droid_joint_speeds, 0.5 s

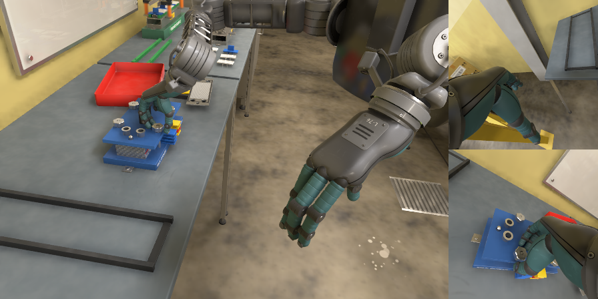R joints 81 54 -89 114 51 -106 119, 513 -291 84, -1 0 -100, 46 -89 -1, 36, tips 15 21 125, 24 73 125, 6 70 125, -10 40 66. L joints 59 56 -39 126 57 -98 51, 496 235 229, 0 0 -100, -100 0 0, 96, tips 15 12 123, 21 -106 124, 4 -106 125, -12 -107 122. Torso joints 263. Base. Camera 792 433 533, -46 -69 -56, -85 53 5

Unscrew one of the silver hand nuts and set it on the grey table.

[0.01, -0.01, -0.01, 0.00, 0.00, 0.00, 0.01, 0.84, 0.000, 0.007, 0.000, 0.001, -0.013, 0.002, 0.000, -0.021, 0.000, 0.000, 0.000, 0.000, 0.00, 0.01, 0.01, 0.00, 0.01, -0.01, 0.00, 0.00, 0.000, 0.000, 0.000, 0.000, 0.000, 0.000, 0.000, 0.000, 0.000, 0.000, 0.000, 0.000, -0.003, 0.000, 0.000, 0.000]
